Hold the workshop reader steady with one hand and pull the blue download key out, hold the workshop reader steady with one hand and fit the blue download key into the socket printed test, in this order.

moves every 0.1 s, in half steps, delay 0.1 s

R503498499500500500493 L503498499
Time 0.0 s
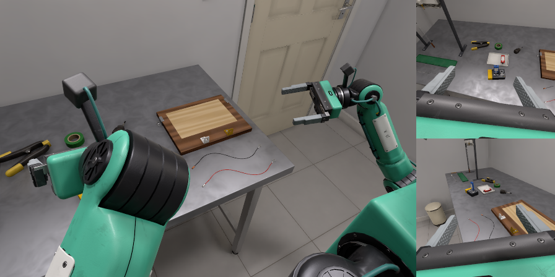C545 R562618405402520492489485598110e672676381 L453583321442555560579521558110e464595208

R492502497 L498506503498504499500
R474508495499498497486 L489520509496512499500
R452516492499496494500 L475538517494522498500
R433524489499496490493 L465552525491530496497
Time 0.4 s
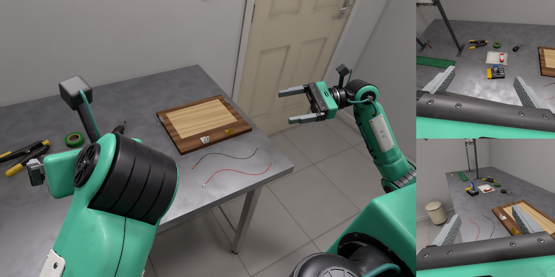C545 R558620405403521491488486598096e670676381 L451586322446557562582522552110e466596206

R422528487498496489500 L460562528489534495500
R420528488499496490493 L459566530489536495500
R420530488499494490500e432494508 L460566531489536495500
R422530487499494490492 L461564530489536495497
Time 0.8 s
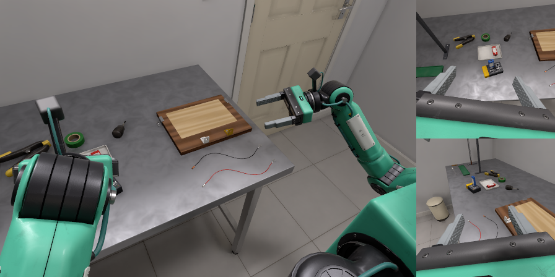C545 R539627402405529487483488598082e655674385 L441601330467565569594521525107e468595204

R421528489498496489500 L461564530489538495500
R421528489498496489493 L462566528488538497500e472506532
R422528487499496490500 L464566529488536497500
R422530487499496490493 L467566528489536495500
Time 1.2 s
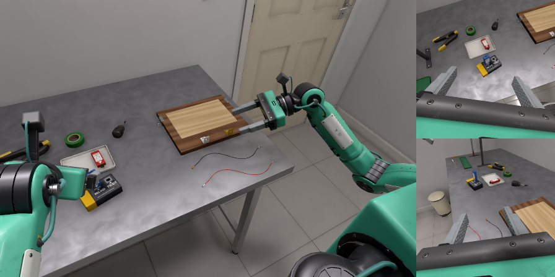C545 R523633400408536484479491597067e645672386 L433614335485571569598520501104e464596208

R421530486499496490500e432484498 L467568528489536495500
R421530486499496490493e431482495 L467566528488536497497
R422532484498496489500e432480494 L467566528488536497500
R423532485498496489497 L470568528488536497497
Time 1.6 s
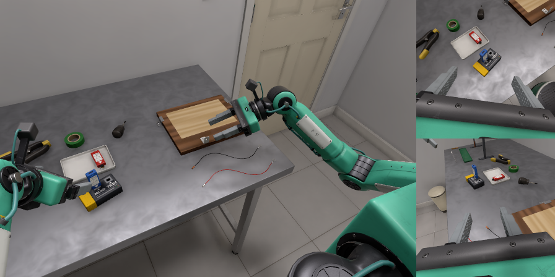C545 R504640397412544480475494597053e627667385 L425630342508577563594514470101e455597221

R425532486499494490500 L472570527489536495500
R423532485499494490500 L475570527489536495500
R424534484499496490500 L478570526489534498500
R426534482499496490500 L482572527489534498500
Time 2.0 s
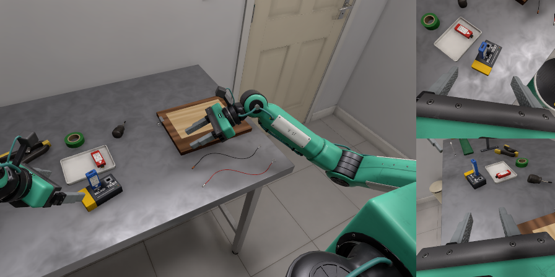C545 R487648394417550476471497596050e614661384 L418645349526581552584508446100e447599236

R433532482498496492500e435470479 L490568527488532497500
R443530484498496492500e442474479 L497560522489528498500
R457524486500498493500e457474489 L505546518492524497500
R470516487501498496500e475470505 L509532511494518498500
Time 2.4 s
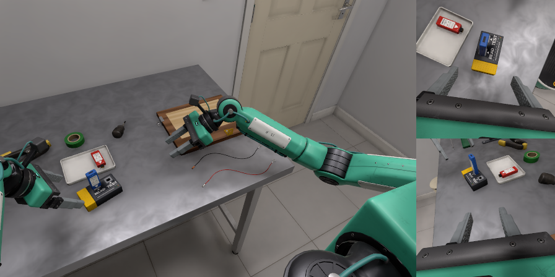C545 R475655391421555473468500595050e605656381 L417658353537583541572502430100e444601249

R484508492e489476509 L510516507497510501500
R497504498
L504498498
hold
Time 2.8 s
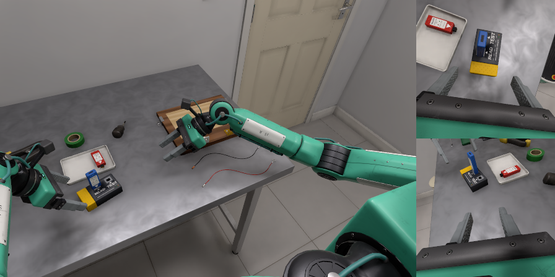C545 R471657390422556473467500594050e602652382 L418661355540584536567500426100e442603254

hold
L503498499
R504496498
R505494496 L506496499
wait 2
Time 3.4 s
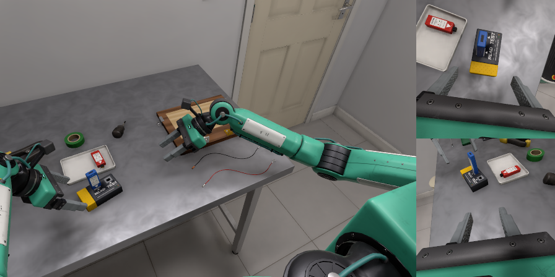C545 R472656390422556473467500594050e602652382 L418661355540584536567500426100e442603253

hold
L505504503
L507514507500500500495
L513526513
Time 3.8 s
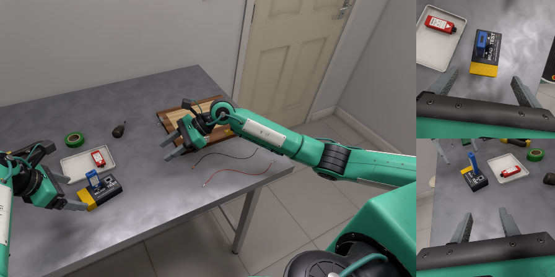C545 R472656390422556473467500594050e602652382 L419663355540584536567500426095e442603254

L515532517500500500494
L519536518
L521536516500500500495
L518530512
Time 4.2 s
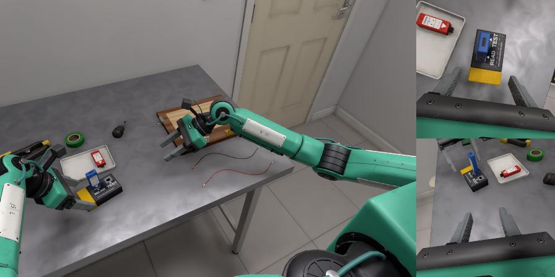C545 R472656390422556473467500594050e602652382 L422671359541584536567500426084e442605257

L517524511500498500494
L513520509
L510514507
hold
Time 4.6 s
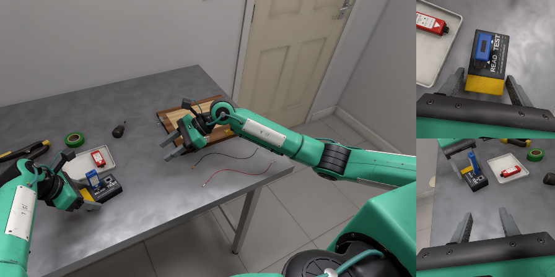C545 R472656390422556473467500594050e602652382 L424675361541584536568499426078e442606259

hold
L501496498502500501460
L503496499500500500460
L503498499500500500490
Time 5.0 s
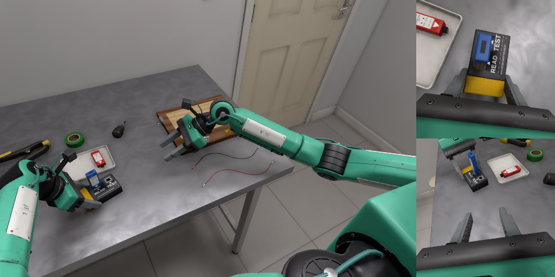C545 R472656390422556473467500594050e602652382 L424676361540584537567500426065e442606259

L503498499500500500490
L502498497500500500490
hold
hold
L503498499
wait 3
L513498506500504500500e498496513
